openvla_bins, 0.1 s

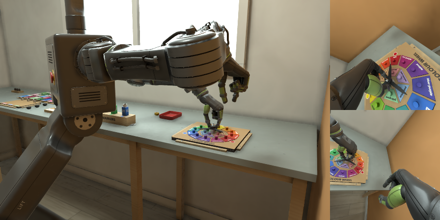R 212 -37 802, 1 97 24, 86 -13 49, 13, tips 15 27 124, 15 67 125, 7 44 74, -10 40 66, -22 39 60. L 215 67 1096, 2 97 23, -89 -9 46, 7, tips 15 -31 124, 16 -62 126, 6 -44 68, -10 -42 61, -22 -40 54. Base. Camera 372, 0 -97 -23

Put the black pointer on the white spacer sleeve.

128 128 128 128 128 128 34 128 128 128 128 128 128 128 128 128 128 128 128 128 128 128 128 128 128 128 128 128 25 128 129 128 128 126 128 128 128 128 128 128 128 128 128 128 128 128 128
